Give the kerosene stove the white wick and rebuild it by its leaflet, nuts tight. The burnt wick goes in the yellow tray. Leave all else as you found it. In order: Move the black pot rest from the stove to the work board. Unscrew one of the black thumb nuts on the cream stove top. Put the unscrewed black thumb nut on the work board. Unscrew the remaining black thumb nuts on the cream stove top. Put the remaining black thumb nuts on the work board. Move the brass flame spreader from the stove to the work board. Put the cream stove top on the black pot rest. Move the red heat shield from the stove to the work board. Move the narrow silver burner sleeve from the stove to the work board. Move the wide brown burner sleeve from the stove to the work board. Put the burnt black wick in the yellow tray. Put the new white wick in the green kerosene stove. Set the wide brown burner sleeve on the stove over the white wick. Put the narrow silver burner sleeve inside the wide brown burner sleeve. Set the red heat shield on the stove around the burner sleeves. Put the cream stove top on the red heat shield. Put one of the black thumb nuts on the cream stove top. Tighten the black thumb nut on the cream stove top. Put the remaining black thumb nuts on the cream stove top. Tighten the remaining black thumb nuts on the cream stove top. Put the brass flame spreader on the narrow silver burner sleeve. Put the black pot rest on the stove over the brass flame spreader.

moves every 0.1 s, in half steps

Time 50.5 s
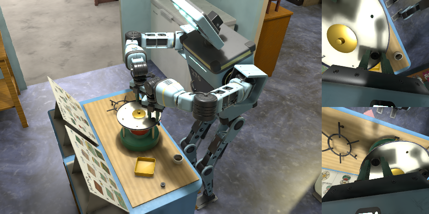C540 R477764572499600500576501435030e464710649 L497765537500600500590500457031e550696483

R500500500500608500500 L499500498500608500500
R500500500500606500500e500496500 L500500500500606500500e499506498
R498500501500606500500 L500500500498606501500
R500500500500608500500 L500500500498608501500
R500500500500608500500e501496502 L500500500500608500500
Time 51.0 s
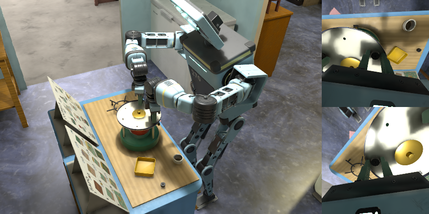C540 R477764572499600500485500401030e464710649 L497765537500600500510500401031e550699483

R500500500500606500500 L500500500500606500500
R500500500500608500500 L500500500500606500500
R500502500500608500500e500496500 L500502500500608500500
R500500500500606500500 L497500500500608500500
R500500500499606498500 L500500500500608500500
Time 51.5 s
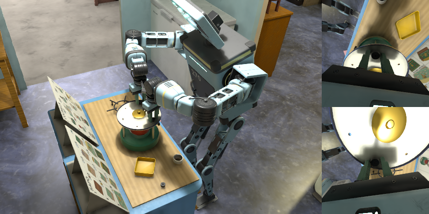C540 R477764572499600500408499460030e464708649 L497765537500600500421500439031e550702482

R500500500499608498500e498496501 L500500500500606500500e499504498
R500498500500608500500 L500500500500606500500
R500500500500608500500 L501500502500608500500
R500500500500606500500e502494499 L500498500500608500500
R500500500500606500500 L500500500500606500500
